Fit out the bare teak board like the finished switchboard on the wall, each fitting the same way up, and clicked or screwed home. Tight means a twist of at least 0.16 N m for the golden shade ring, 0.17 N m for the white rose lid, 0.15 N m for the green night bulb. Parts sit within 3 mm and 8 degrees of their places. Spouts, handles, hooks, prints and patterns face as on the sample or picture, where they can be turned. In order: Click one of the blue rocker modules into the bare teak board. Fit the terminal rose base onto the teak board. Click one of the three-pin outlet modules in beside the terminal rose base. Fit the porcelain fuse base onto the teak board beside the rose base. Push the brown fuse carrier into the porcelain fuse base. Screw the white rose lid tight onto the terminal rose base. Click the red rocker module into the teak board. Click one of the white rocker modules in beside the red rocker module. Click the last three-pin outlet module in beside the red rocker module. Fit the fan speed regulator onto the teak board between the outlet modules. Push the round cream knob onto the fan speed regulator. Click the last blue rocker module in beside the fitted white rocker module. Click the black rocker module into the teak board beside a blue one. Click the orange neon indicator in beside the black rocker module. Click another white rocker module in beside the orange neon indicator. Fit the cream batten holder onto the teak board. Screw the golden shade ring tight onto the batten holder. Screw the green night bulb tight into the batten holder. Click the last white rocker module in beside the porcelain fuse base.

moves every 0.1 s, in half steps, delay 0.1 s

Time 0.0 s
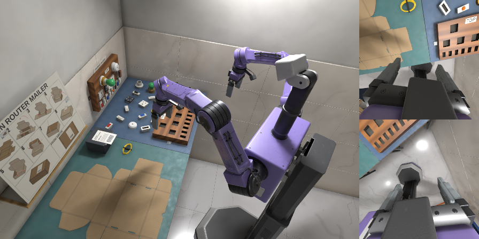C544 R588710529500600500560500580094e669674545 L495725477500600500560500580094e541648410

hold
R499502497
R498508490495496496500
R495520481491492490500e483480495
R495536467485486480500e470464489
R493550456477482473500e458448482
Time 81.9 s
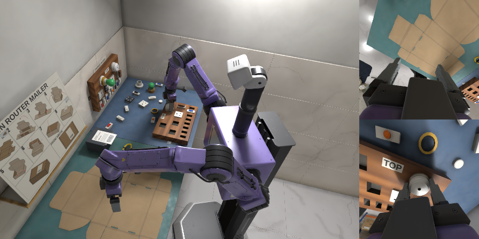C544 R504777565500600500476500597051e515655517 L457725373500600500483500598094e537648361

R500504500501646498500
R500504500501644498500e460526467
R500502500500644500500
R500502500500644500500e465528470
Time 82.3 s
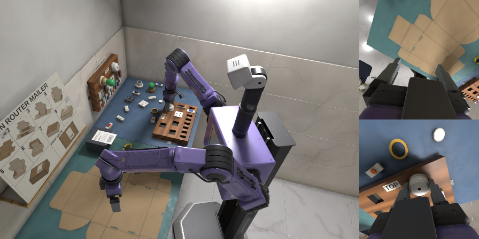C544 R504777565500600500553500585051e509658511 L457725373500600500483500598094e537648361

R500502500501646498500
R500502500501646498500
R500502500501646498500
R500502500501646498500e476522481
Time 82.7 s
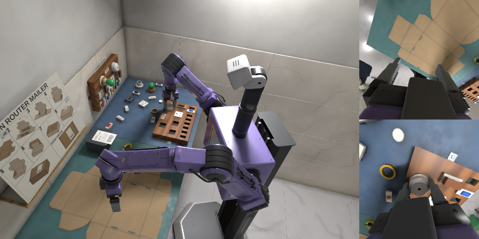C544 R504777565500600500598500521051e504662507 L457725373500600500483500598094e537648361

R500502500501644498500
R500502500501644498500e478522481
R500502500500644500500
R500502500500644500500e483520484
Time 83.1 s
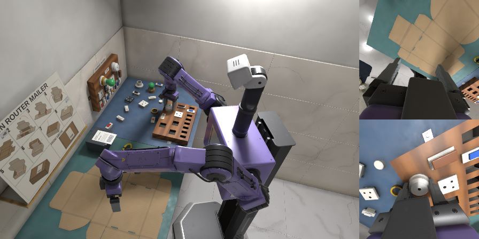C544 R504777565500600500583500444051e501665504 L457725373500600500483500598094e537648361

R500502500500644500500
R500502500500644500500
R500502500500644500500e489516491
R500500500498644499500
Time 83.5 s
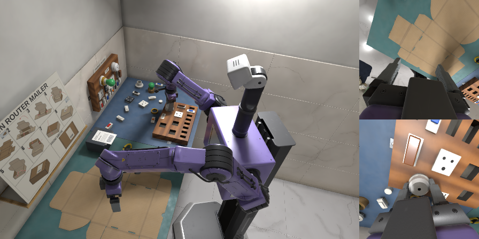C544 R504777565500600500528500404051e499667502 L457725373500600500483500598094e537648361

R500500500498644499500e489516491
R500500500500646500500
R500500500500646500500
R500500500500638500500e493510495
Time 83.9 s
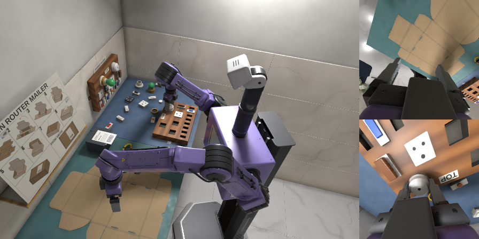C544 R504777565500600500442500419051e497669500 L457725373500600500483500598094e537648361

R500500500500600500500
hold
hold
R500500500500508500500
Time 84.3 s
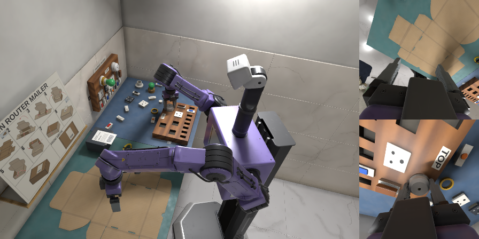C544 R504778565500600500406500467051e496670499 L457725373500600500483500598094e537648361

hold
hold
hold
R500500500500502500510
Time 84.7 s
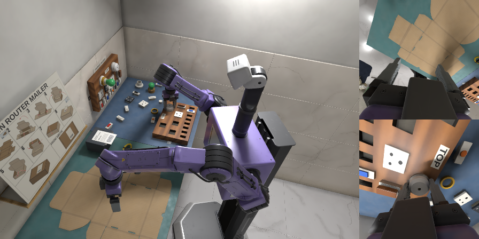C544 R504778565500600500405500470051e496671499 L457725373500600500483500598094e537648361

hold
hold
hold
R500500500500490500500
R500500500500476500500
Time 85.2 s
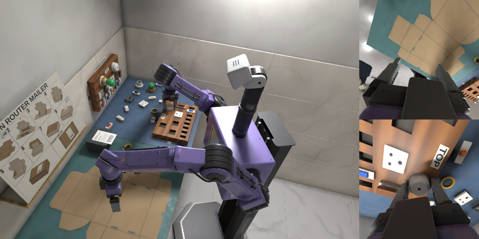C544 R504778565500600500404500470061e496671499 L457725373500600500483500598094e537648361

R500500500500452500500
R500500500500430500500e503498503
R501500498500410500500
R501500498498400499500e503496503
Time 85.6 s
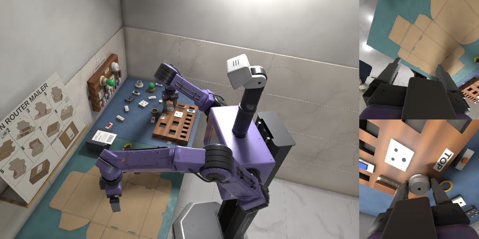C544 R504778565500600500413500451061e497670500 L457725373500600500483500598094e537648361

R501498498498396499500
R502500501498396499500e504496506
R500500500499412502500
R500500500499444502500
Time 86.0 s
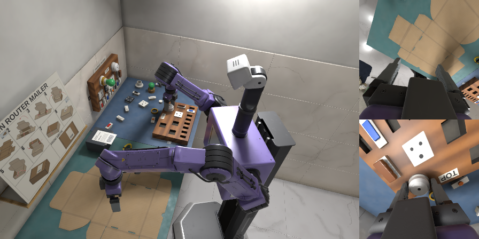C544 R504778565500600500452500412061e497669501 L457725373500600500483500598094e537648361

hold
R500500500500492500500
hold
R500500500
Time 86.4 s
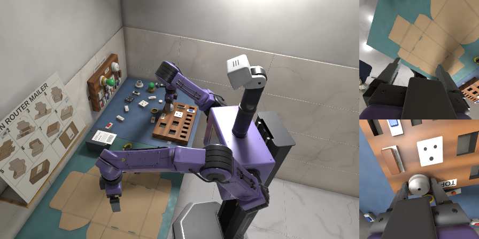C544 R504778565500600499475499403061e498668501 L457725373500600500483500598094e537648361

R500500500500500500484
hold
hold
hold
R500498500500500500493
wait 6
R500498500500516500500
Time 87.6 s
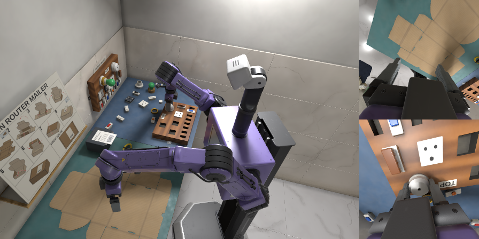C544 R504778565500600499475499403051e498669501 L457725373500600500483500598094e537648361

R500498500500532500500
R500498500500554500500e494506493
R500498500500568500500
R500498500500578500500
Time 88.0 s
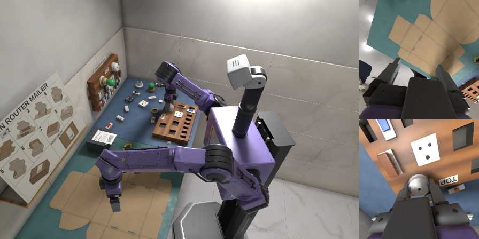C544 R504778565500600499459499409051e498669501 L457725373500600500483500598094e537648361

R500498500500576500500
R503500499500558500500
hold
R503500499500518500500
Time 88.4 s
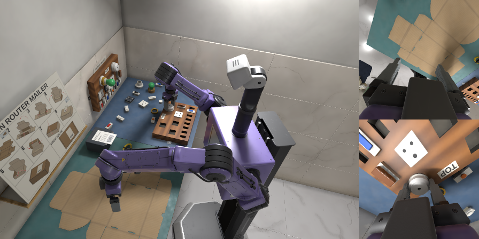C544 R504778565500600500430500429051e497669501 L457725373500600500483500598094e537648361

R501500498
hold
R500500500500504500504
hold
R500500500500504500510
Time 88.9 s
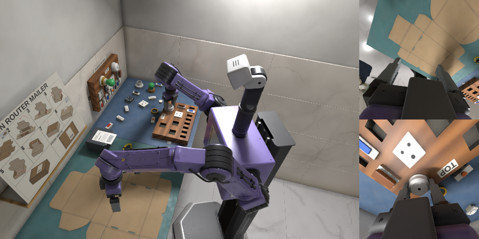C544 R504778565500600500427500431051e497669500 L457725373500600500483500598094e537648361

hold
hold
hold
hold
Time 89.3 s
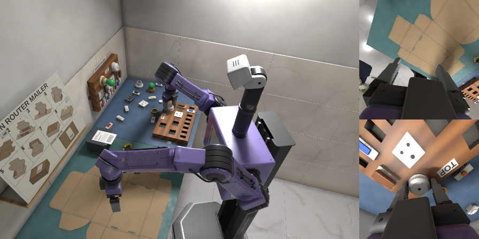C544 R504778565500600500426500433061e497669501 L457725373500600500483500598094e537648361

R501498498500460500500e499502497
R501500498500418500500
R500500500500384500500e503496503
R500496500500378500500
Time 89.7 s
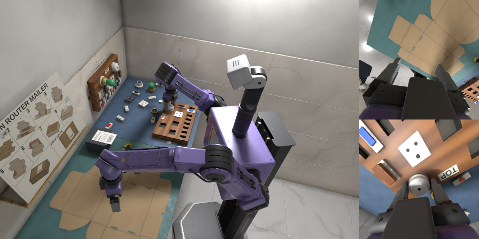C544 R504778565500600500445500417061e497669500 L457725373500600500483500598094e537648361

R498480499500408500500
R493464497500444500500
R473452488500468500500
R449450476500474500483e504484451
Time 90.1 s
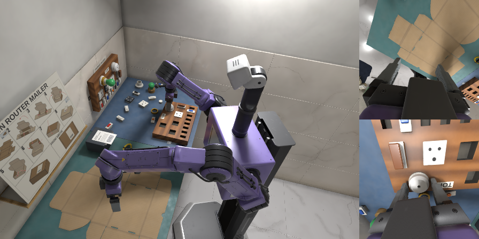C544 R503774565500600500490500400061e499667500 L457725373500600500483500598094e537648361

R416464463500468500500e497494442
R392480453500460500500e492504442
R375494446500454500500e490512448
R371498441500450500500e491516455
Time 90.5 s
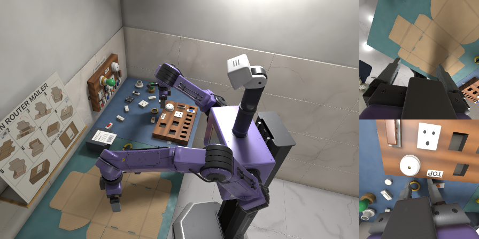C544 R493769560500600500506500400044e499665492 L457725373500600500483500598094e537648361

R369500441500450500500e491518461
R369500441500450500500e489522469
R368500442499450502500e486524477
R368500442499450502500e484528482
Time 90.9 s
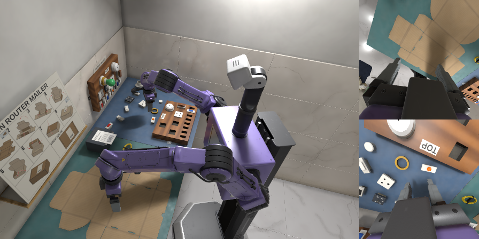C544 R469769550501600500536500407044e497668485 L457725373500600500483500598094e537648361

R368500442497450501500e482532490
R368500442499450502500e482536496
R371500441499450502500e481540503
R370500443500450500500e478548510
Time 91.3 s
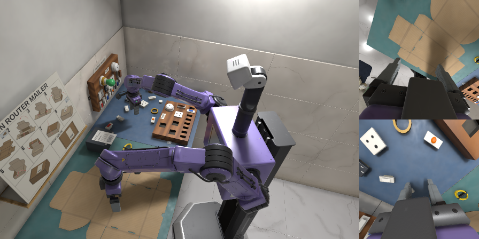C544 R451769542501600500558499418044e494673483 L457725373500600500483500598094e537648361

R371500441500450500500
R370500443500450500500
R375504446499454502500
R388510451499458502500
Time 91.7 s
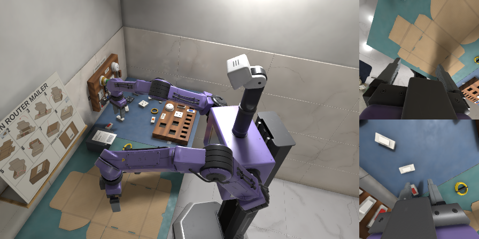C544 R430769532501600500578499438044e491681485 L457725373500600500483500598094e537648361

R417524466499470502500
R448538479499480502500
R474554491499490502500
R489560495
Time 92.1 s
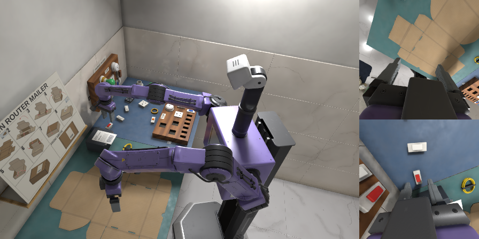C544 R414773525501600500589499455044e487693492 L457725373500600500483500598094e537648361

R496552498
R498538499
hold
R500510500
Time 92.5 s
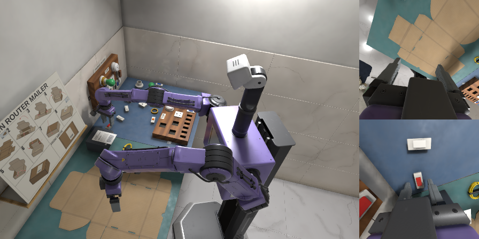C544 R413781525501600500590499456044e487700494 L457725373500600500483500598094e537648361

R502504501
hold
hold
hold
R500504500
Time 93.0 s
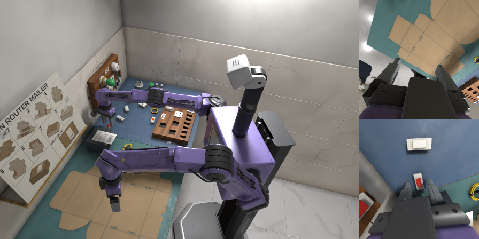C544 R413782525500600500590500456044e487700494 L457725373500600500483500598094e537648361

R502508501
R502518501
R501524503
R502524501
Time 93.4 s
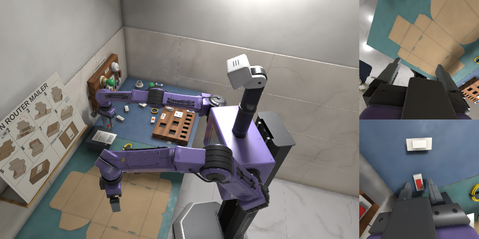C544 R414783525500600500590500456044e487701494 L457725373500600500483500598094e537648361

R500518500
R500510500
hold
hold
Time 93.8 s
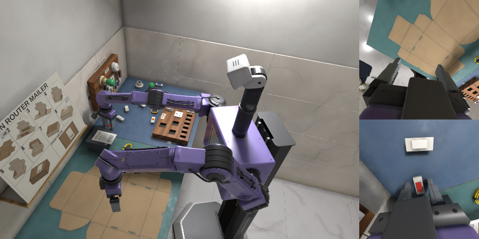C544 R414786525501600500590499456044e486703495 L457725373500600500483500598094e537648361

hold
R500500500500500500460
R500500500500500500460
R500500500500500500461
hold
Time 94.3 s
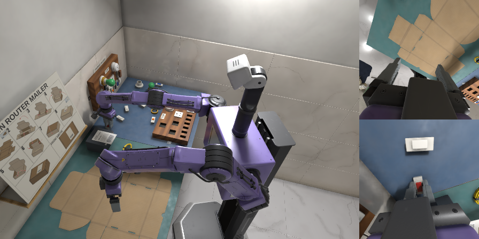C544 R413786525500600500590499456021e487704495 L457725373500600500483500598094e537648361

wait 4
R501502498
hold
hold
R503488499
R507470494e502472475
R526444481
R551426463
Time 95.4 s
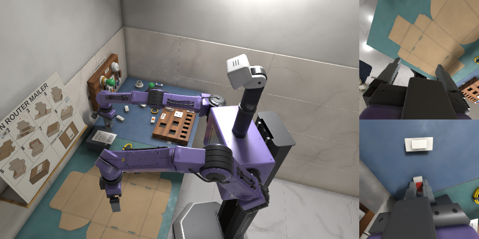C544 R414786525500600500590499456021e487702494 L457725373500600500483500598094e537648361

R580430441
R604448426
R618472419
R624488416501500498500
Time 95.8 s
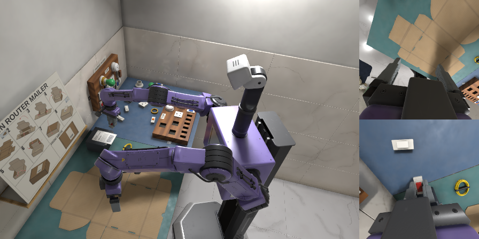C544 R424775517499600500590500456021e490685479 L457725373500600500482500598094e537648361

R626498417e567414422
R624500415e571410448
R625500413e573404473
R623500412e575408487
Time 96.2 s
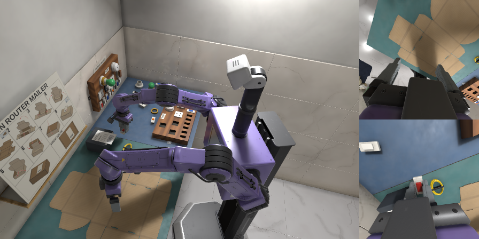C544 R443774504499600500589501455021e500671465 L457725373500600500483500598094e537648361

R623500412e575414498
R623502412e576420507
R621500413e574428515
R615500417e567436521
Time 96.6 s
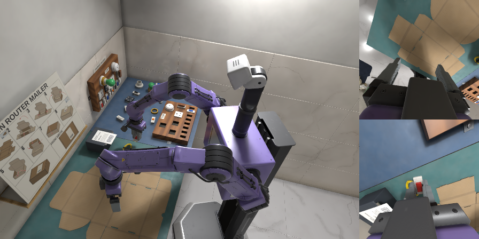C544 R462774491499600500589501455021e513657463 L457725373500600500483500598094e537648361

R593500432e554452521
R568500449e537466520
R540500469e520480515
hold
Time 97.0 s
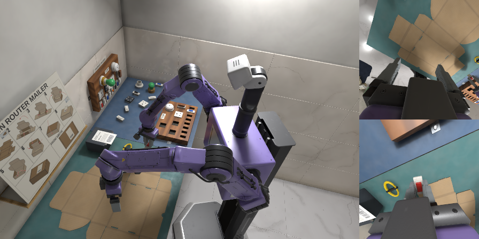C544 R479774479500600500590501456021e522648466 L457725373500600500483500598094e537648361

hold
hold
hold
B500500502
B499500507
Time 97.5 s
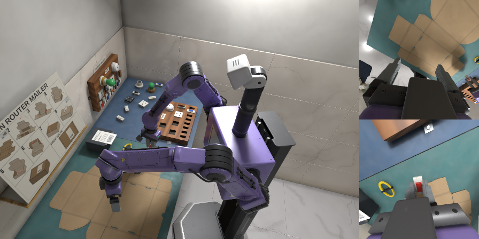C544 R481774477500600500590500456021e523647467 L457725373500600500483500598094e537648361

B498500515
B496500524
R502498496 B495500532
L503500497 B493500540
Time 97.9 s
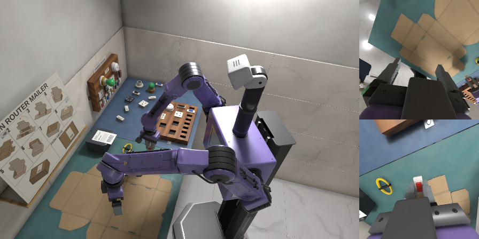C544 R480774474500600500591500459021e523647465 L460725369500600500479500598094e540648359

B492500547
R501500498500498500500 B491500554
L501498498 B491499560
L501498498 B490499566
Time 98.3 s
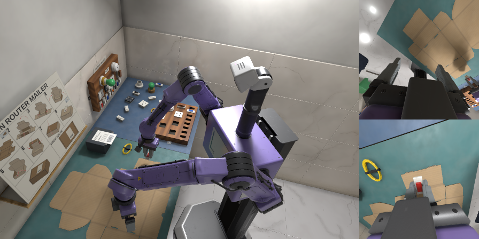C544 R479774460500600500596500471021e522647457 L472725353500600500466500594094e553648355

B489499571
R501498498 L503500499 B488499575
B487499579
B486499582
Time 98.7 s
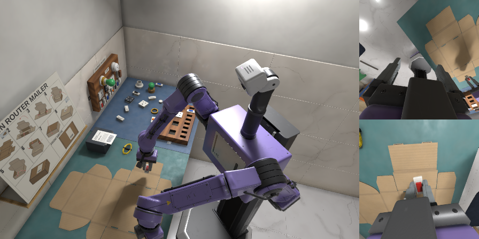C544 R480774438500600500600500492021e523647444 L495725333500600500448500586094e574648350

B486499585
R500500500 B486499587
B486499588
B486499588
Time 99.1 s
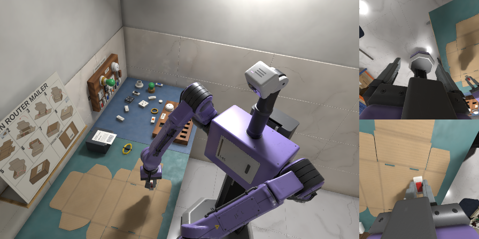C544 R487773414500600500599500516021e527647430 L527725315500600500429500571094e599648351

L502498501 B486499587
B487499586
B487499584
L500500500 B487499581
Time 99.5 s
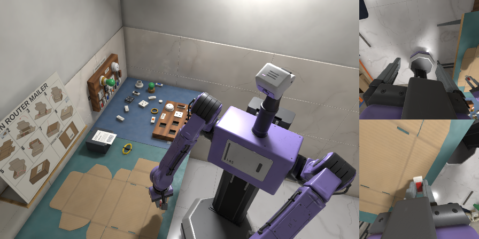C544 R498774394500600500593500537021e535647417 L559725306500600500415500553094e625648359

B487499577
B488499572
B489499567
L497500501 B490499561
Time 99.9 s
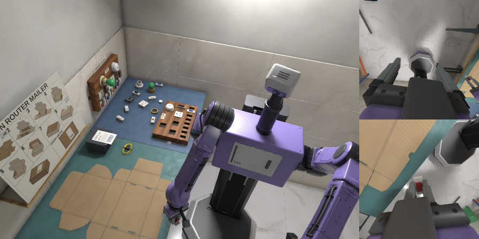C544 R516774374500600500580500560021e545647407 L598725305500600500405500530094e645648370

R497500501 B492499555
B493499548
B493499541
L498500499 B494499534
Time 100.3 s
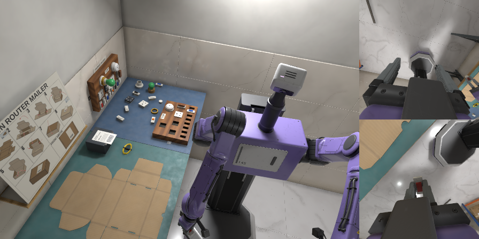C544 R530774364500600500569500572021e553647401 L622725309500600500401500514094e658648382

L497498501 B496499526
R499500502 B498499518
R497500501500502500500 L495500498 B498499510
B497499501
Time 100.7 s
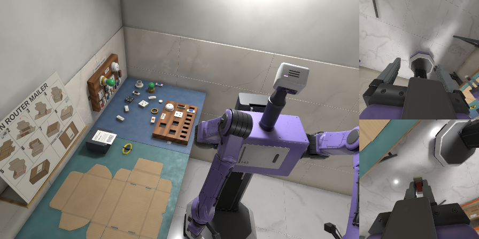C544 R538773361500600500563500577021e557647399 L633725313500600500400500506094e664648388

B492499489
B483500476
B473500462
R497498507 L497496507 B464501449
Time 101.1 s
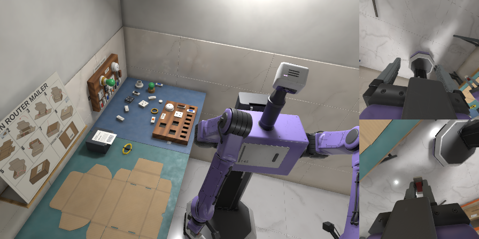C544 R536774364500600501565500576021e557647404 L631726315500600501400500508094e662648390

B456502438
B450503428
L498498504 B445504422
B441505418
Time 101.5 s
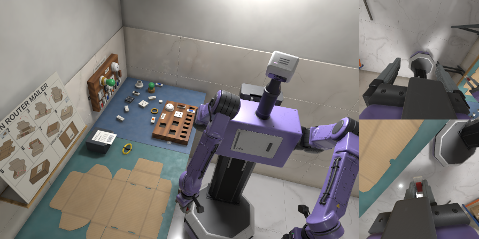C544 R527774389500600500575500567021e551647429 L614725328500600500402500520094e654648399

R501498503 B438505416
L501498503 B437506415
B437506416
B440506420
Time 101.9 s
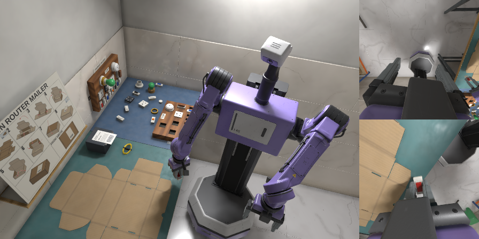C544 R518774433500600500588500548021e551647467 L589725354500600500409500542094e644648414

B444505428
B449504435
B454504444
L504502495 B462503452
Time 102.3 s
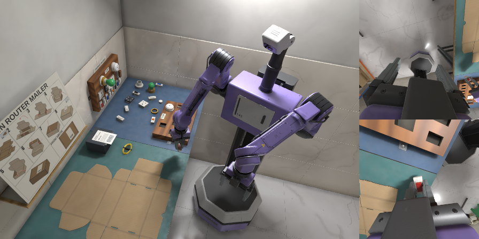C544 R520774483500600500597500525021e559647502 L569725388500600500423500563094e638648430

B471502464
R500502496 B480502477
R499502493 B489501488
R500502491 L501502492
